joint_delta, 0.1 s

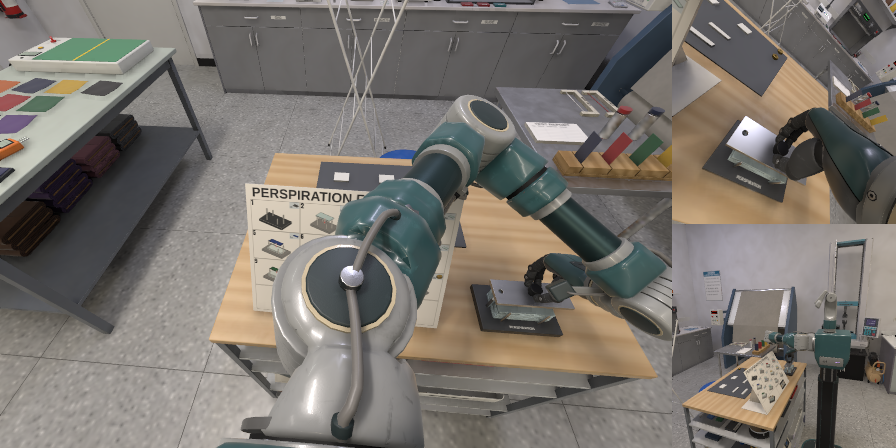R joints 97 117 102 105 127 100 46, -338 -377 108, 0 -3 -100, -3 -100 3, 15, tips 16 32 124, 24 63 125, 6 62 125, -10 42 56, -22 42 51. Torso joints 724. Base. Head -86 50. Camera 52 -82 641, 5 -64 -77, -100 -7 0

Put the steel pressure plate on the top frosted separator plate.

R503501501498502497498485t502522492i498488496m500489495r500500500l500500500 B500500500 E501500
